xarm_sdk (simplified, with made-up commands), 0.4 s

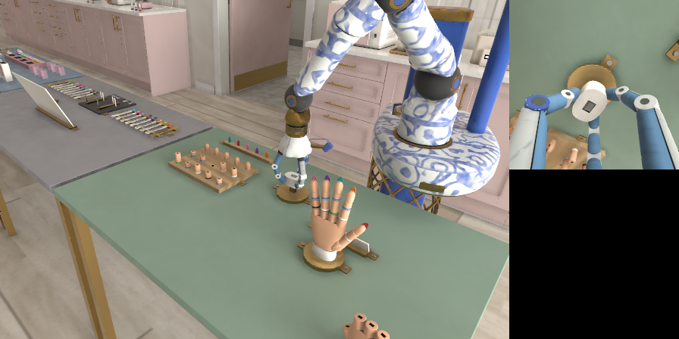R 228 -328 58, -3 0 -100, 95 -32 -3, 42, tips 0 -32 147, 25 12 146, -24 13 146. Base. Camera 1162 -100 622, -82 -31 -49, -36 93 2
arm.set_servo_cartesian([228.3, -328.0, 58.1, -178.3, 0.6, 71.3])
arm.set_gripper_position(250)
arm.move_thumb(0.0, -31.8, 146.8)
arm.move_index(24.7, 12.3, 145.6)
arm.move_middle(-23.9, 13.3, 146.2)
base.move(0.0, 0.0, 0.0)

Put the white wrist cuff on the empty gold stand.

arm.set_servo_cartesian([227.2, -328.7, 47.4, -178.3, 0.6, 71.3])
arm.set_gripper_position(161)
arm.move_thumb(0.0, -10.8, 138.9)
arm.move_index(15.1, -1.4, 139.6)
arm.move_middle(-11.2, -2.7, 139.0)
